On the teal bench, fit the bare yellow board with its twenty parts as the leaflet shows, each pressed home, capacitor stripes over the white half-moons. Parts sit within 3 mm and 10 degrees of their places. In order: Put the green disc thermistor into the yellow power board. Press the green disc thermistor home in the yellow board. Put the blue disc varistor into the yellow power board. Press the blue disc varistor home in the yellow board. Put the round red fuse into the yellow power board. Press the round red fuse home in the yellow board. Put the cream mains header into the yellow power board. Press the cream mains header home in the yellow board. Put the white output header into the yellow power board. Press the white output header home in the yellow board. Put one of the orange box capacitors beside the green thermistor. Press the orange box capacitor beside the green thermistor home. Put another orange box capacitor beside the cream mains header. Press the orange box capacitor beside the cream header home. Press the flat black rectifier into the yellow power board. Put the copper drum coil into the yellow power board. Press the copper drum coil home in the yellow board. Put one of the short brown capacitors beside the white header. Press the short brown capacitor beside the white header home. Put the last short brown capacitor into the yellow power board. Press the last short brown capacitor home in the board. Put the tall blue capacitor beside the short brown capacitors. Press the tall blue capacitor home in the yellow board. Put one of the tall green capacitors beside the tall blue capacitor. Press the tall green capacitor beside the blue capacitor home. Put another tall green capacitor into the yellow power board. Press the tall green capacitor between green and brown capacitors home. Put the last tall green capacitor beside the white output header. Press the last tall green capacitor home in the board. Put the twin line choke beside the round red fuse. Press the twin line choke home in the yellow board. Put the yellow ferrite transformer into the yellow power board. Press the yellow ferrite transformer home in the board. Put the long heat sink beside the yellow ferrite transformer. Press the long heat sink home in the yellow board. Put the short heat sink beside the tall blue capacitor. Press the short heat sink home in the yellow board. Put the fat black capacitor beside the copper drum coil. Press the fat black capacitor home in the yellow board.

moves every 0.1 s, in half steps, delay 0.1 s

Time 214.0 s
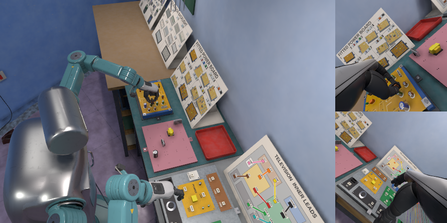C550 R503701321500600500596500527096t515488623i521606624m504606625e477686248 L489746476504600501405504469003t515466624i516440625m507456563e396703495

L467502623503500499500
L473508603
L478518580
L487528547
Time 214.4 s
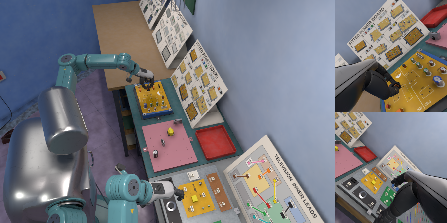C550 R503701321500600500596500527096t515488623i521606624m504606625e477686248 L482747501504600501405504469003t515466624i516440625m507456563e385707494

L494536519
L498534504
L500524500
L500514500
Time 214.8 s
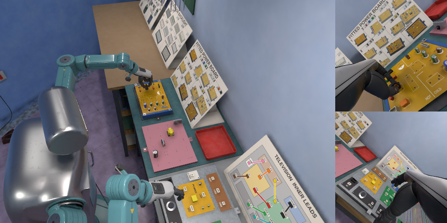C550 R503701321500600500596500527096t515488623i521606624m504606625e477686248 L481753507504600501405504469003t515466624i516440625m507456563e383708493

L500510500
hold
hold
Lt502489497i502511497m500499499
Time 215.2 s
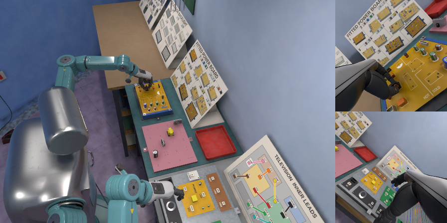C550 R503701321500600500596500527096t515488623i521606624m504606625e477686248 L481755507504600502405505469003t515466624i516440625m507456563e383709493

Lt500496499i500504499m500499500
L500504500t500501500i500499500m500501500
Lt500501500m500501501
Lt500502500i500498500
Lt500502500i500498500
Lt500503500i500498500
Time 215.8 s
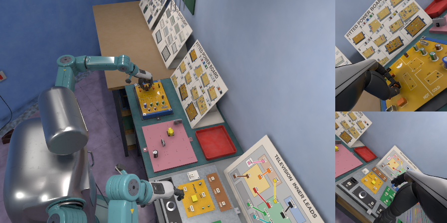C550 R503701321500600500596500527096t515488623i521606624m504606625e477686248 L481756507504600502405504469007t515468624i516438625m507456564e383709493

hold
Lt500502500m500500502
Li499499500m500502504
L502496501m500500508
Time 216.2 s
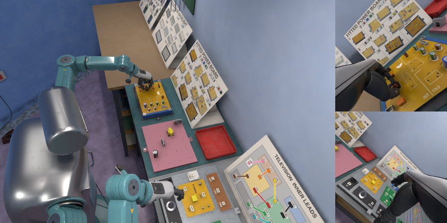C550 R503701321500600500596500527096t515488623i521606624m504606625e477686248 L481756507504600502405504469010t515471624i516436625m507456565e383709493

L503476499500504500500
L503460499500508500500m500499504
L502468501m499500502
Lm499500502
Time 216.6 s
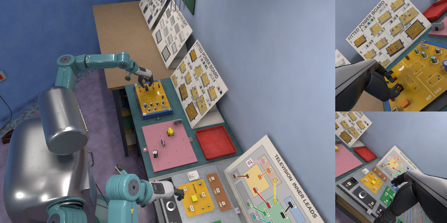C550 R503701321500600500596500527096t515488623i521606624m504606625e477686248 L481750507504600502404505472011t515471624i515435625m507457572e384708493

hold
Lt500497500i500503500m500500502
Lt500495500i500505500
Lt500495500i500505500
Lt500495500i501506500
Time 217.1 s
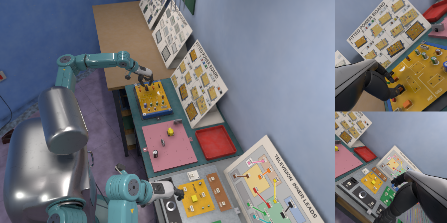C550 R503701321500600500596500527096t515488623i521606624m504606625e477686248 L481750507504600501404504472007t515469624i515437626m506457574e384708493

Lt500496500i501506500
Lt500496500i501506500
Lt500496500i501506500
Lt500495500i501505500
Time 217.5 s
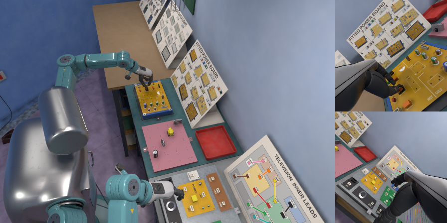C550 R503701321500600500596500527096t515488623i521606624m504606625e477686248 L481750507504600501404504472000t515464624i516444626m506457574e384708493

Lt500495500i500504499
L500506500t500498500
L500514500t500495498i500506498m500500499
L500516500t500496499i500501500m500500498
